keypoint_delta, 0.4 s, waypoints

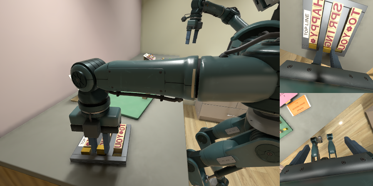R 335 61 919, 0 100 0, 64 0 77, 110. L -99 296 263, 0 100 0, 100 0 -3, 23. Base. Camera 338, 1 43 90, 100 -3 0

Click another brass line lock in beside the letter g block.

R500500500 L500507499489500501511500499 B500500500
